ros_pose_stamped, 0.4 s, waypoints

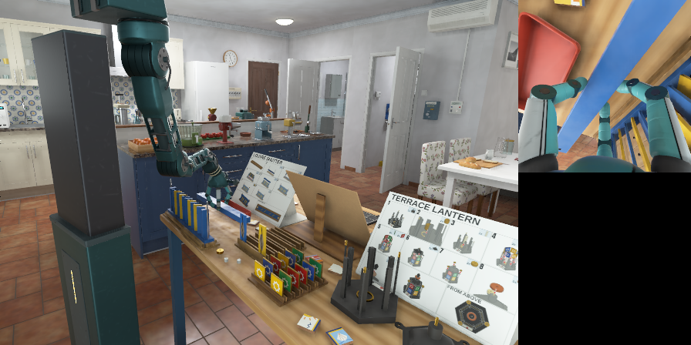R 488 161 88, 0 0 -100, -98 20 0, 44, tips 0 -38 153, 24 14 151, -22 13 152. Base. Camera -419 -825 589, 75 62 -25, 64 -77 2
pose: {position: {x: 0.4883, y: 0.1609, z: 0.0875}, orientation: {x: 0.633, y: -0.774, z: -0.001, w: 0.002}}
gripper: {position: 0.0445}
thumb: {thumb_x: 0.0000, thumb_y: -0.0382, thumb_z: 0.1526}
index: {index_x: 0.0240, index_y: 0.0138, index_z: 0.1510}
middle: {middle_x: -0.0223, middle_y: 0.0129, middle_z: 0.1517}
base: {forward: 0.0000, left: 0.0000, turn_left: 0.000}

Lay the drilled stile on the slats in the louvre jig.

pose: {position: {x: 0.4805, y: 0.1646, z: 0.1872}, orientation: {x: 0.632, y: -0.775, z: 0.000, w: 0.001}}
gripper: {position: 0.0290}
thumb: {thumb_x: 0.0000, thumb_y: -0.0238, thumb_z: 0.1486}
index: {index_x: 0.0230, index_y: 0.0058, index_z: 0.1490}
middle: {middle_x: -0.0182, middle_y: 0.0028, middle_z: 0.1491}
base: {forward: 0.0001, left: 0.0000, turn_left: 0.000}
